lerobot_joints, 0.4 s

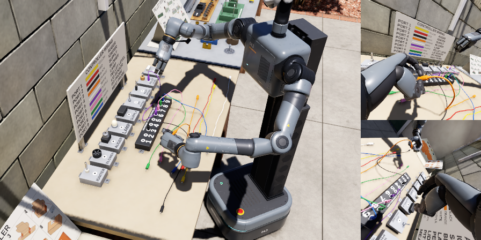R joints 6 60 4 136 66 -76 -18, 506 -265 276, 30 -17 -94, 57 82 3, 24, tips 17 27 123, 25 67 124, 6 68 124, -13 40 67. L joints 34 40 -25 79 117 -66 -13, 586 84 175, -44 -74 -51, -77 60 -21, 0, tips 16 -34 107, 25 -55 110, 6 -45 64, -14 -42 56. Torso joints 744. Base. Camera 1090 1214 1361, -32 -67 -66, -91 41 3
{"right_j1.pos": 6.3, "right_j2.pos": 59.7, "right_j3.pos": 4.1, "right_j4.pos": 135.9, "right_j5.pos": 66.0, "right_j6.pos": -76.2, "right_j7.pos": -18.0, "right_grip.pos": 25, "right_thumb_x.pos": 16.9, "right_thumb_y.pos": 26.8, "right_thumb_z.pos": 123.0, "right_index_x.pos": 25.4, "right_index_y.pos": 67.4, "right_index_z.pos": 124.4, "right_middle_x.pos": 5.6, "right_middle_y.pos": 67.6, "right_middle_z.pos": 124.2, "right_ring_x.pos": -13.1, "right_ring_y.pos": 40.2, "right_ring_z.pos": 66.6, "left_j1.pos": 34.5, "left_j2.pos": 40.0, "left_j3.pos": -24.8, "left_j4.pos": 79.4, "left_j5.pos": 117.1, "left_j6.pos": -65.6, "left_j7.pos": -13.1, "left_grip.pos": 0, "left_thumb_x.pos": 15.8, "left_thumb_y.pos": -34.2, "left_thumb_z.pos": 107.1, "left_index_x.pos": 24.7, "left_index_y.pos": -55.2, "left_index_z.pos": 109.5, "left_middle_x.pos": 5.6, "left_middle_y.pos": -45.1, "left_middle_z.pos": 63.8, "left_ring_x.pos": -13.5, "left_ring_y.pos": -42.5, "left_ring_z.pos": 56.5, "t1.pos": 743.8, "forward.pos": 0.0, "left.pos": 0.0, "turn_left.pos": 0.0}

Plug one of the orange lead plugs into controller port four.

{"right_j1.pos": 23.0, "right_j2.pos": 56.9, "right_j3.pos": -18.8, "right_j4.pos": 140.0, "right_j5.pos": 46.4, "right_j6.pos": -78.9, "right_j7.pos": -2.8, "right_grip.pos": 25, "right_thumb_x.pos": 16.6, "right_thumb_y.pos": 26.9, "right_thumb_z.pos": 123.1, "right_index_x.pos": 25.5, "right_index_y.pos": 67.3, "right_index_z.pos": 124.4, "right_middle_x.pos": 5.6, "right_middle_y.pos": 68.2, "right_middle_z.pos": 124.3, "right_ring_x.pos": -13.1, "right_ring_y.pos": 40.2, "right_ring_z.pos": 66.7, "left_j1.pos": 34.2, "left_j2.pos": 34.2, "left_j3.pos": -23.4, "left_j4.pos": 76.6, "left_j5.pos": 123.3, "left_j6.pos": -67.7, "left_j7.pos": -10.8, "left_grip.pos": 0, "left_thumb_x.pos": 19.0, "left_thumb_y.pos": -44.7, "left_thumb_z.pos": 102.7, "left_index_x.pos": 23.7, "left_index_y.pos": -44.4, "left_index_z.pos": 103.0, "left_middle_x.pos": 5.6, "left_middle_y.pos": -45.1, "left_middle_z.pos": 63.7, "left_ring_x.pos": -13.5, "left_ring_y.pos": -42.4, "left_ring_z.pos": 56.4, "t1.pos": 743.5, "forward.pos": 0.0, "left.pos": 0.0, "turn_left.pos": 0.0}
